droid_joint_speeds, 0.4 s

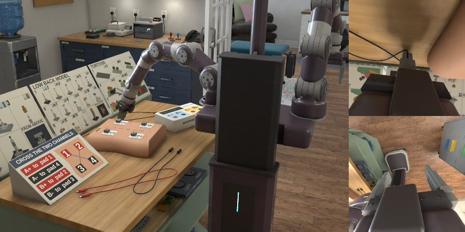R joints 8 -1 6 120 0 55 -8, 345 -227 1124, 0 0 -100, 0 -100 0, 94. L joints 73 61 17 65 -19 15 -152, 211 747 832, 3 39 -92, -99 11 2, 3. Torso joints 736. Base. Camera -1510 -311 1600, 86 37 -35, 40 -92 0

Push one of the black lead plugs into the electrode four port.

[0.00, 0.00, 0.00, 0.00, 0.00, 0.00, 0.00, 0.00, 0.00, 0.00, -0.01, -0.01, 0.01, 0.01, -0.01, 1.00, 0.000, 0.000, 0.000, 0.000]
